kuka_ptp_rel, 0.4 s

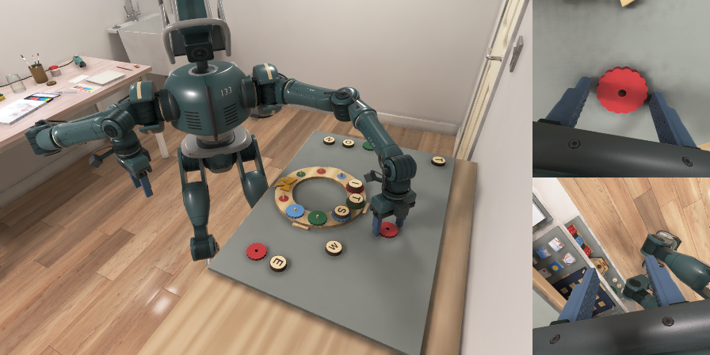R joints 99 58 -78 119 -76 105 -60, 373 -233 156, 0 0 -100, -84 -54 0, 54. L joints 98 39 -115 41 -72 82 10, 600 429 32, 0 1 -100, -17 99 1, 69. Torso joints 255. Base. Camera 1196 -4 760, -78 13 -62, 21 97 -7

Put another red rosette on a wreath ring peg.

L: PTP_REL {A1 -0.37, A2 -0.06, A3 0.02, A4 -0.06, A5 0.00, A6 -0.34, A7 0.01}
